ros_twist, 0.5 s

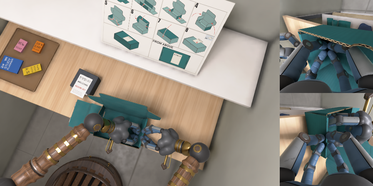R 606 -275 89, -2 82 -57, 65 44 62, 19, tips 0 -20 180, 20 -8 180, 0 18 179, -19 -2 179. L 591 -227 37, 8 -64 -77, -71 51 -49, 11, tips 0 18 179, 14 6 177, -3 -12 176, -19 0 179. Base. Camera 573 -262 1134, 21 8 -97, 35 -94 0

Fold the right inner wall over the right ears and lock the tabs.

right_twist: {linear: {x: 0.000, y: 0.000, z: 0.000}, angular: {x: 0.00, y: 0.00, z: 0.00}}
right_gripper: {position: 0.015}
right_thumb: {thumb_x: 0.000, thumb_y: 0.004, thumb_z: -0.001}
right_index: {index_x: -0.003, index_y: 0.013, index_z: -0.004}
right_middle: {middle_x: 0.000, middle_y: 0.000, middle_z: 0.000}
right_ring: {ring_x: 0.001, ring_y: 0.004, ring_z: 0.000}
left_twist: {linear: {x: 0.000, y: -0.004, z: 0.001}, angular: {x: 0.00, y: 0.00, z: 0.00}}
left_gripper: {position: 0.026}
left_thumb: {thumb_x: 0.000, thumb_y: 0.002, thumb_z: 0.000}
left_index: {index_x: 0.009, index_y: -0.008, index_z: 0.004}
left_middle: {middle_x: 0.005, middle_y: -0.011, middle_z: 0.005}
left_ring: {ring_x: 0.000, ring_y: 0.000, ring_z: 0.000}
cmd_vel: {linear: {x: 0.000, y: 0.000}, angular: {z: 0.000}}
